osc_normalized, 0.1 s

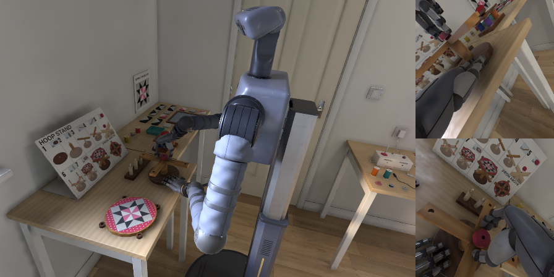R 446 -122 975, 0 -1 -100, 100 -2 0, 50, tips 15 14 124, 24 79 126, 6 79 126, -10 41 59, -22 40 53. L 331 -36 826, 24 -19 -95, -73 62 -31, 31, tips 56 -104 74, 27 -145 95, 4 -154 102, -18 -145 97, -40 -124 84. Base. Camera 23 831 1650, 19 -86 -48, -96 -26 8

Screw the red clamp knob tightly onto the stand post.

[-0.001, 0.003, -0.001, -0.005, 0.012, 0.300, -0.07, 0.000, 0.000, 0.000, 0.000, 0.000, 0.000, 0.000, 0.000, 0.000, 0.000, 0.000, 0.000, 0.000, 0.000, 0.000, 0.000, 0.000, 0.000, 0.000, 0.000, 0.000, 0.67, 0.000, 0.000, 0.000, 0.000, 0.000, 0.000, 0.000, 0.000, 0.000, 0.000, 0.000, 0.000, 0.000, 0.000, 0.000, 0.000, 0.000, 0.000]
